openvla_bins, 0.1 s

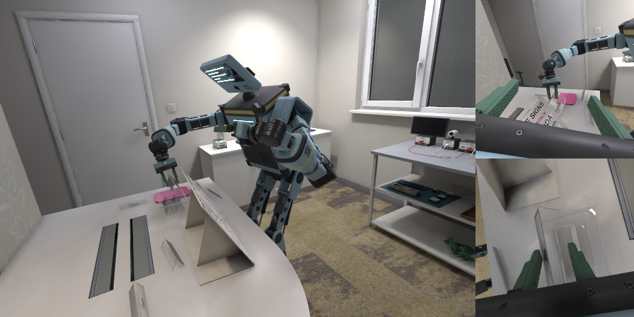R -338 125 1200, 39 92 -7, -88 34 -33, 42. L -34 -98 881, -71 -8 70, 69 13 71, 110. Base. Camera 580, -8 -95 -29

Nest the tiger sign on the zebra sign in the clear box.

129 138 131 128 128 128 93 128 128 128 128 128 128 255 128 128 128
